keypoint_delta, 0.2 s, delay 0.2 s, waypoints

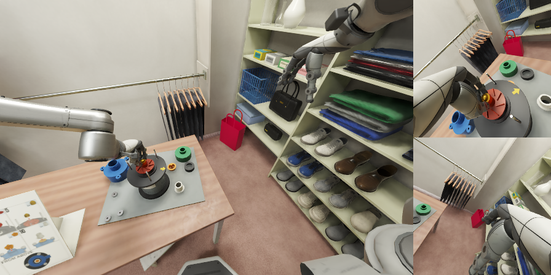R 261 172 400, 0 100 0, -13 0 99, 104, tips 9 -10 133, 25 112 135, 7 113 135, -11 113 131. L -284 481 368, 0 100 0, 2 0 -100, 11, tips 16 -37 133, 26 -70 136, 6 -58 133, -11 -46 60. Base. Camera 699, 0 68 73, 100 0 0

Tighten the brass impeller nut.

R502500499499500501499500501 L504499500501500496501500505t500501500i500498500m501498500r500500500 B500500500
